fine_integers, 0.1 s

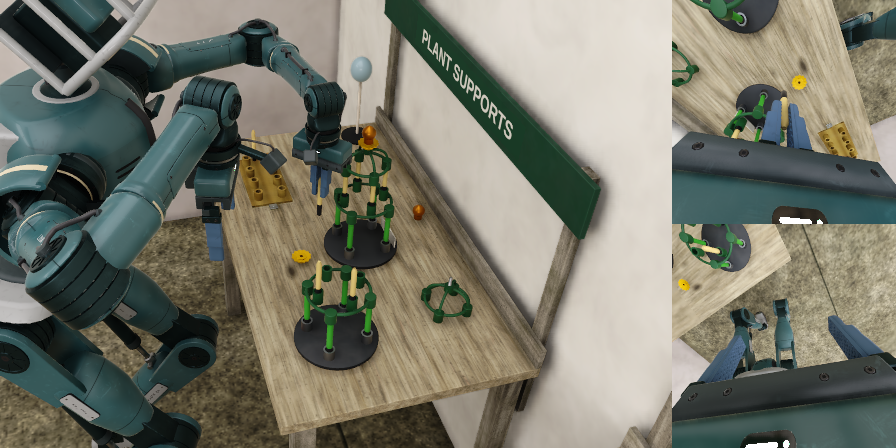R 300 -198 1061, 1 0 -100, 0 -100 0, 110. L 439 164 871, -1 1 -100, -89 46 1, 9. Base. Camera 454 -1026 1740, 1 78 -63, 100 1 4
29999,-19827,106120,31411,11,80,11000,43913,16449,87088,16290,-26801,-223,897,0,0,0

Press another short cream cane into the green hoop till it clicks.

29996,-19844,106057,31425,4,75,11000,46546,11314,87522,16281,-26836,-111,0,-10,14,1
